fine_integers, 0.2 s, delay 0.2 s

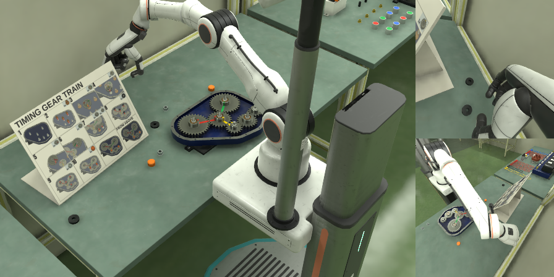R 815 -20 99, -18 3 -98, 76 64 -12, 26, tips 24 34 154, 23 99 156, 9 62 105, -14 56 94, -30 56 85. Base. Camera -570 1008 1322, 51 -54 -67, -73 -68 0
81456,-1986,9925,-12607,-26810,732,2583,2412,3359,15446,2344,9948,15627,885,6195,10546,-1367,5650,9351,-3022,5554,8473,0,0,0

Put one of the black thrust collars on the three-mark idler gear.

82442,2904,7799,-11825,-27374,226,2613,2324,3342,15470,2312,9986,15653,859,6194,10567,-1372,5612,9311,-2935,5487,8404,7,15,0
